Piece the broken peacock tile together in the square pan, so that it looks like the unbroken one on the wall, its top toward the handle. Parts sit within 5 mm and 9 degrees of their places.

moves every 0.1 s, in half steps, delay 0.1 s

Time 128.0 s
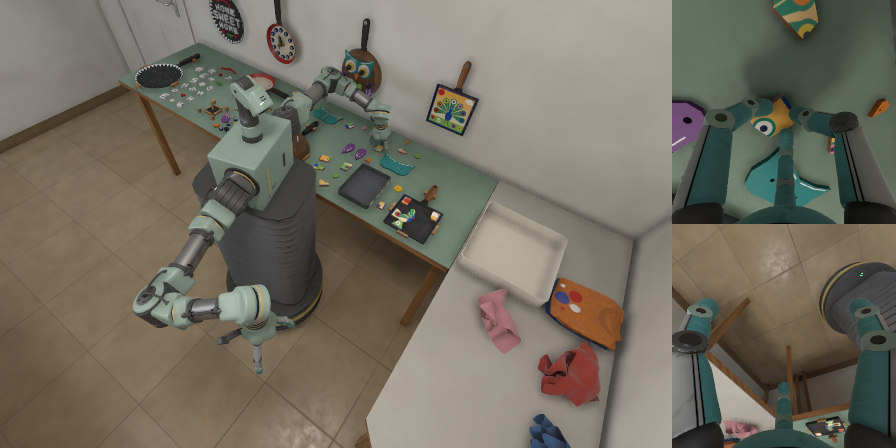C553 R462732323500600500502500600142t500418647i571541647m429541647e398702334 L570777586517596522557473577025t500514644i523491647m478492647e500703606

hold
L498496501
L498488501
L498476501
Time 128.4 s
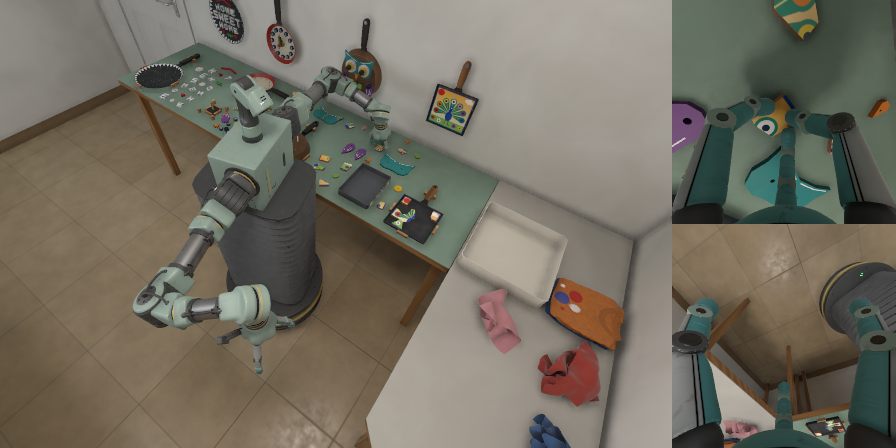C553 R462732323500600500502500600142t500418647i571541647m429541647e398702334 L570777586517596522557473577021t500510642i522493646m478494646e500703606

L500458496
L503444486
L514436461
Re502500499 L524442432e551474472
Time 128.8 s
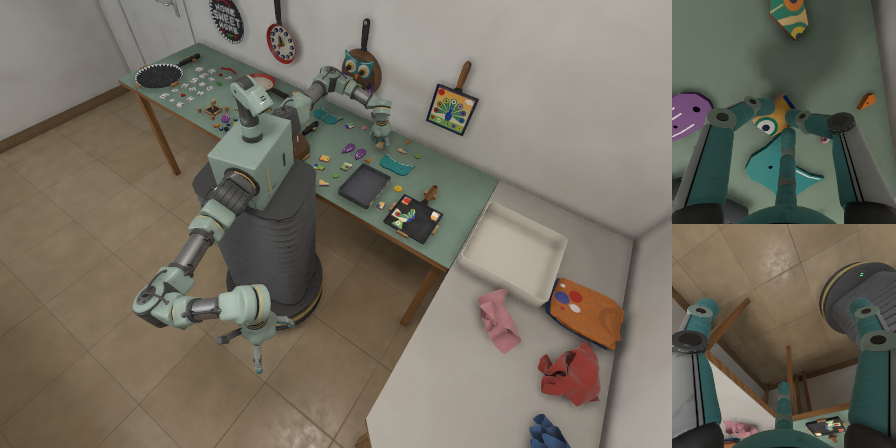C553 R462732324500600500502500600142t500418647i571541647m429541647e398702334 L571769584517596522557473578021t500510642i522493646m478494646e501702606

L538458400e579464452
L546476379
L549488365
L549494361500502500500
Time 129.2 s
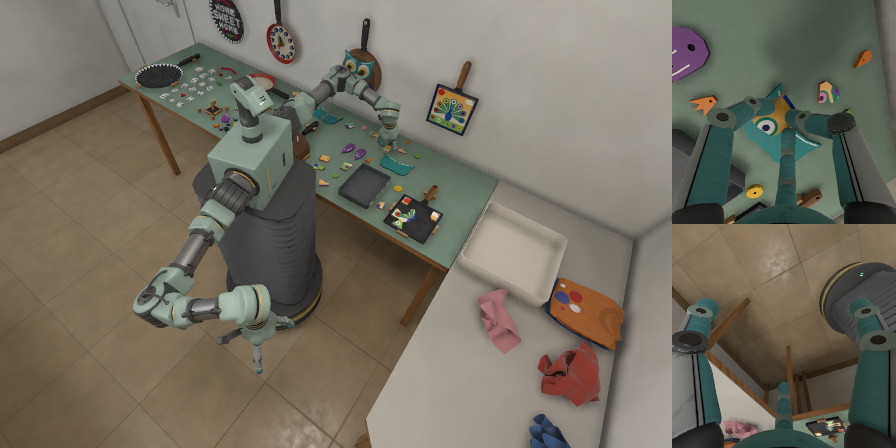C553 R462732323500600500502500600142t500418647i571541647m429541647e398702334 L578764567517596522557472577021t500510642i522493646m478494646e511697600

L549496361
L549498361
L551498360
L551498360
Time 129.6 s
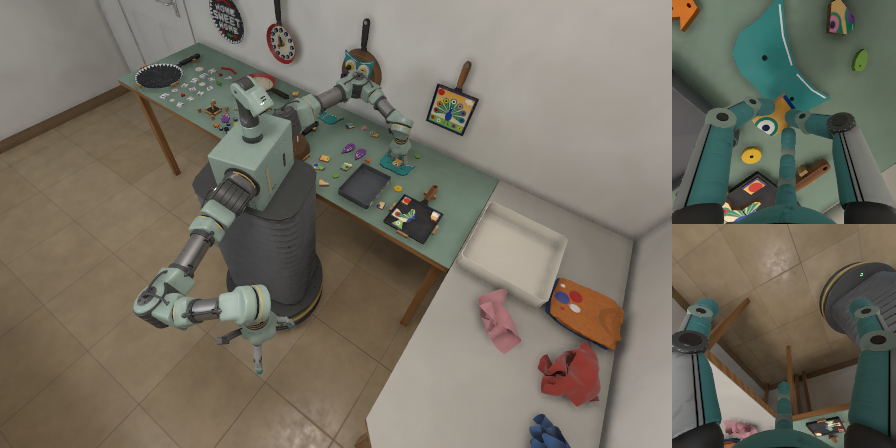C553 R462732323500600500502500600142t500418647i571541647m429541647e398702334 L587763541516596522558472577021t500510642i522493646m478494646e530693583

L552498361
L552498361
L550498362
L548498363
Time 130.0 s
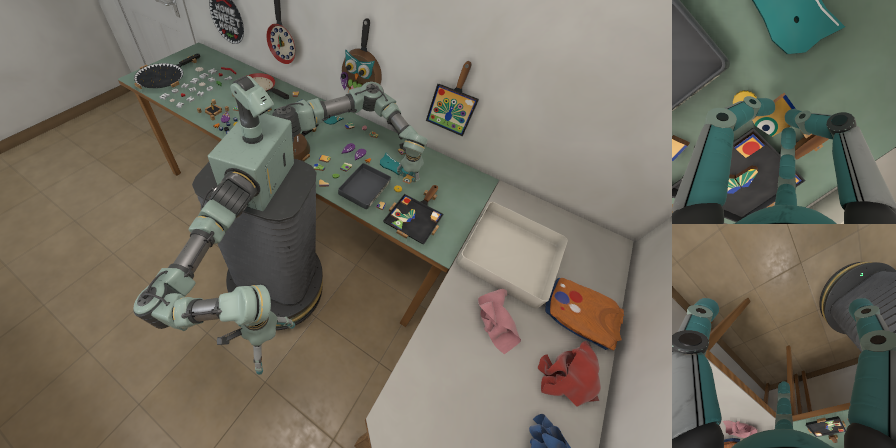C553 R462732323500600500502500600142t500418647i571541647m429541647e398702334 L597763516516596522558472577021t500510642i522493646m478494646e543693561

L544502373499502498500
L541510386
L532524410
L523534434
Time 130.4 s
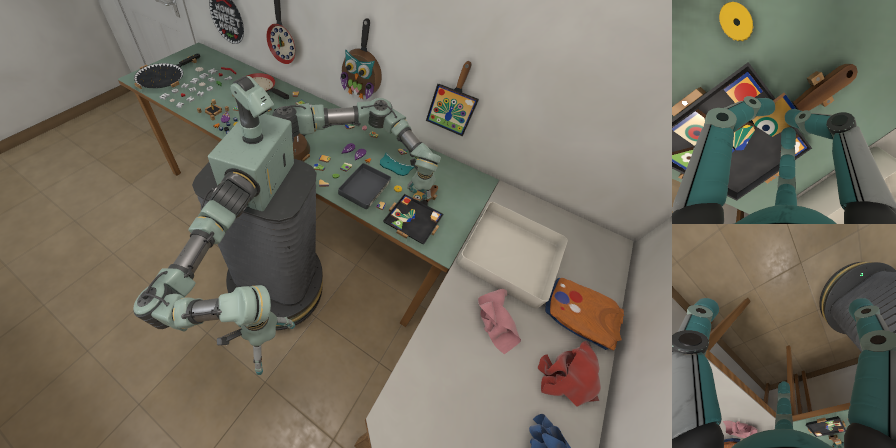C553 R462732323500600500502500600142t500418647i571541647m429541647e398702334 L606765493517596522558472577021t500510642i522493646m478494646e550695536

L513538464
L508534486
L502522499
hold
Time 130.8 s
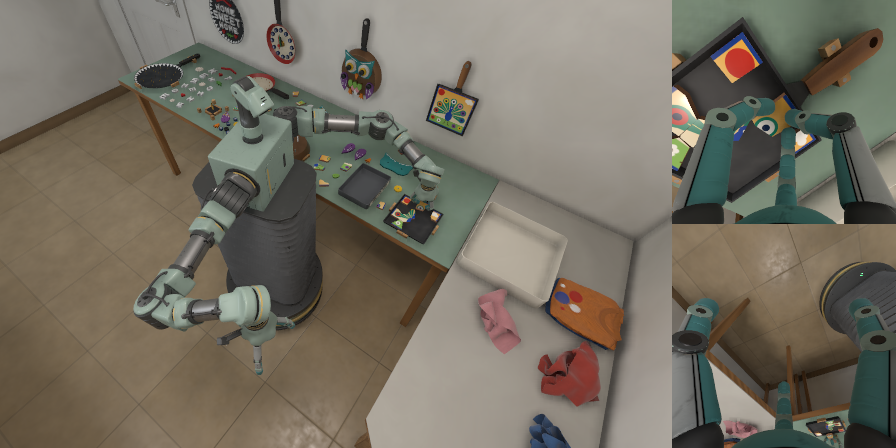C553 R462732323500600500502500600142t500418647i571541647m429541647e398703334 L609772486517596522558472577021t500510642i522493646m478494646e552701524

hold
hold
hold
hold
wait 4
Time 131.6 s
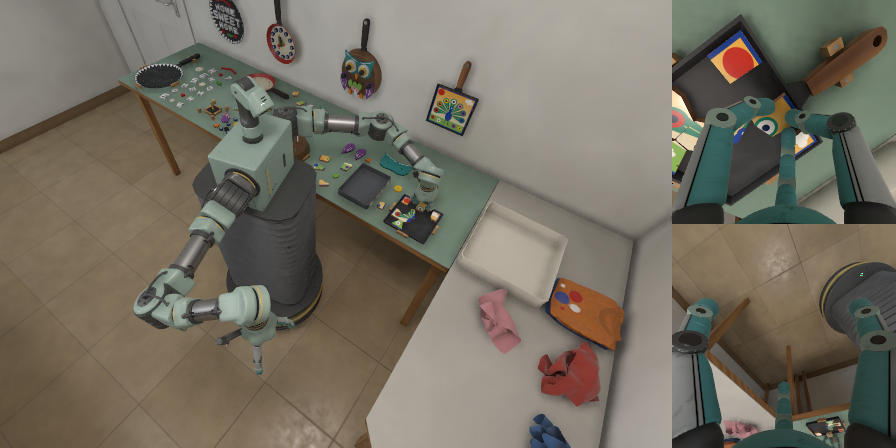C553 R462732323500600500502500600142t500418647i571541647m429541647e398703334 L608772486517596522558472576021t500510642i522493646m478494646e552701524

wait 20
L499500505498504501500
L497502507498506504500
L497504507
L499502505
L498502504
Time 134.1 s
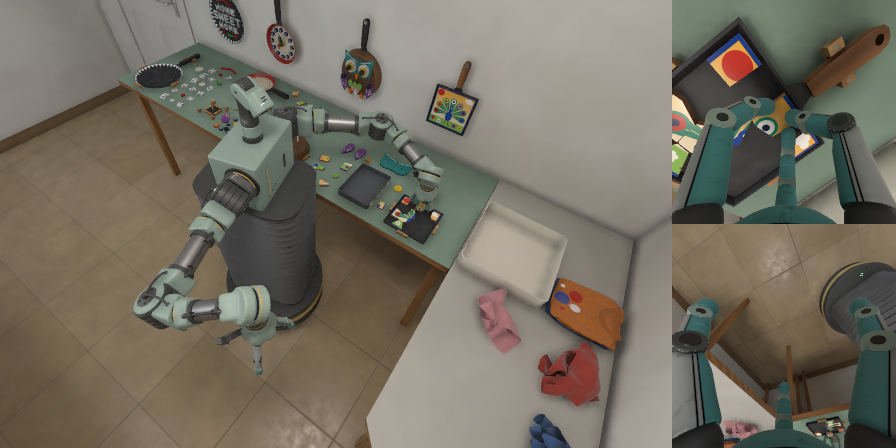C553 R462732323500600500502500600142t500418647i571541647m429541647e398702334 L608773486516597521561474575021t500510642i522493646m478494646e552702525

L499502503
L497504502
L498506501
L497506502
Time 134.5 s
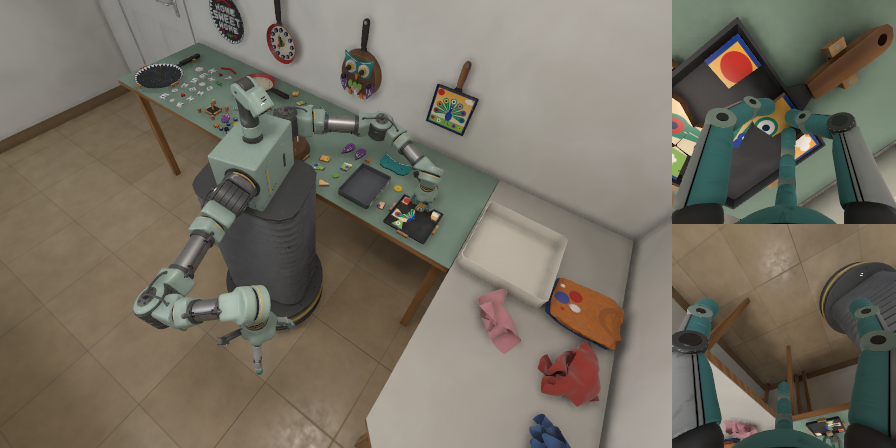C553 R462732323500600500502500600142t500418647i571541647m429541647e398702334 L608774486516597520561474575021t500510642i522493646m478494646e552703525

L497506502
L495504503
L495504503
L498502504
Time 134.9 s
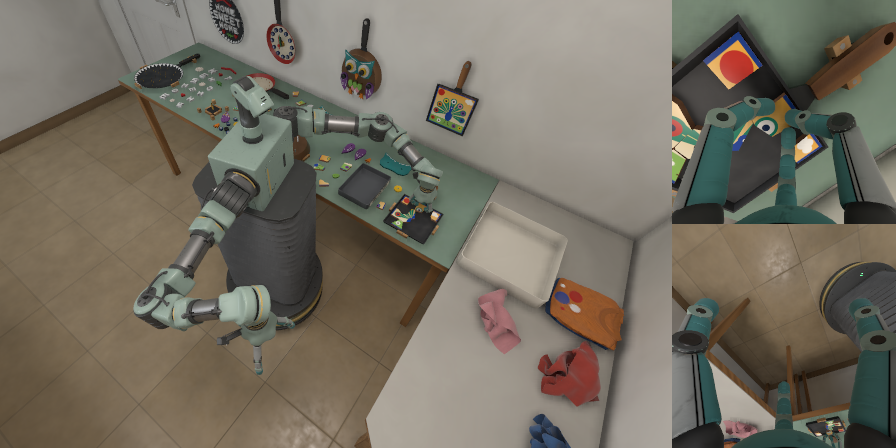C553 R462732323500600500502500600142t500418647i571541647m429541647e398702334 L608776486516597520561474575021t500510642i522493646m478494646e552703525

hold
hold
hold
hold
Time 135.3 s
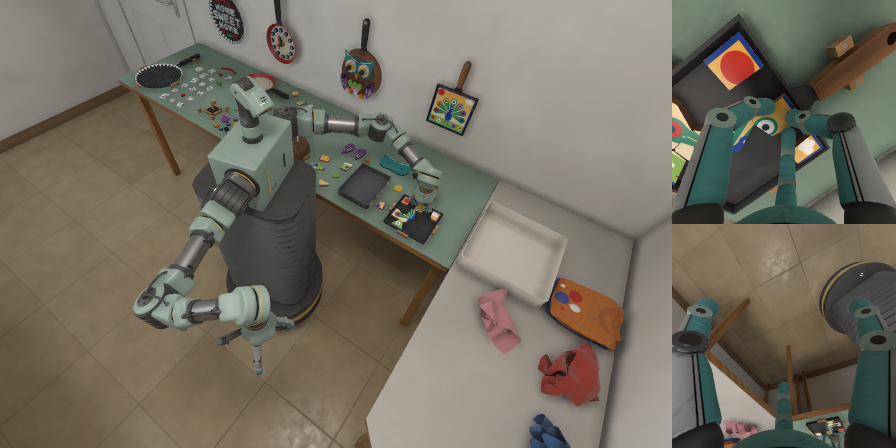C553 R462732323500600500502500600142t500418647i571541647m429541647e398702334 L608776486516597520561474575021t500510642i522493646m478494646e552704525

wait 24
Li485504493m515505493
L502498503t500505502i490502496m510502496
L503498505t500513504i497498499m502497499
Lt500517504i503495500m496494500
L501500506t500514502i503494500m496493500
Lt500508501i503494500m497493500
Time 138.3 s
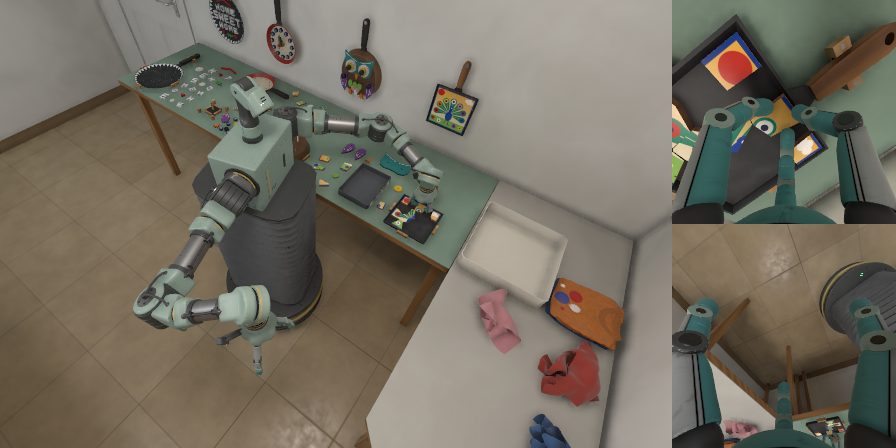C553 R462732323500600500502500600142t500418647i571541647m429541647e398702334 L609776487516597520561474575033t500524646i523490646m477490646e552704525

L497496502i501496501m499496501
L497486502i500499500
L497472502
L496456512
